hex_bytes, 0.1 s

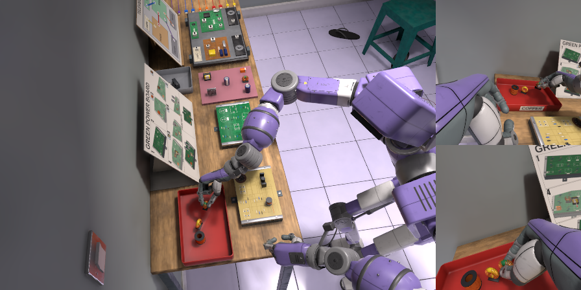R -129 1108 558, -26 71 -65, -93 1 38, 0, tips 15 37 124, 16 57 125, 7 45 62, -10 42 56. L 96 1040 401, -18 72 67, 97 0 26, 5, tips 17 -33 107, 18 -61 108, 6 -44 74, -10 -40 66. Base. Camera 1197, -6 81 58, 100 8 0

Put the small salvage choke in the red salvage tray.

7BE8768857C37F383DFFF800800800800800800800800800800800800800800800800800800F26800800800800800800800800800800800800800800800
